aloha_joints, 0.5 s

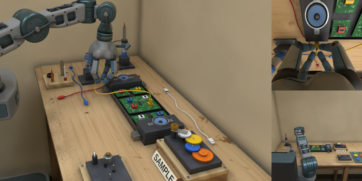R joints 107 -128 66 28 40 93 115, 489 -15 841, -12 -1 -99, -68 -73 8, 18, tips 0 -21 157, 22 0 157, 0 16 156, -17 0 155. Torso joints 498. Base. Camera 236 -1133 1359, 30 84 -45, 94 -33 3
[1.860, -2.231, 1.154, 0.483, 0.696, 1.628, 1.999, 0.11, 0.000, -0.021, 0.157, 0.022, 0.000, 0.157, 0.000, 0.016, 0.156, -0.017, 0.000, 0.155, 0.498, 0.000, 0.000, 0.000]

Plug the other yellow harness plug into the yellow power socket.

[1.944, -2.353, 1.208, 0.349, 1.084, 1.564, 1.648, 0.10, 0.000, -0.019, 0.156, 0.017, 0.000, 0.155, 0.000, 0.016, 0.156, -0.017, 0.000, 0.156, 0.494, 0.000, 0.000, 0.000]
